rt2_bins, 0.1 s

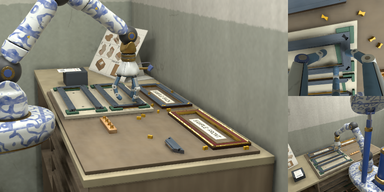R 537 68 68, 0 1 -100, -64 -77 -1, 55, tips 0 -36 147, 30 18 147, -30 18 147. Base. Camera 28 -1766 554, 29 92 -25, 95 -30 0

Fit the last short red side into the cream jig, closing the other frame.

0 128 105 128 127 128 116 157 128 128 128 128 128 128 128 128 128 128 128 128
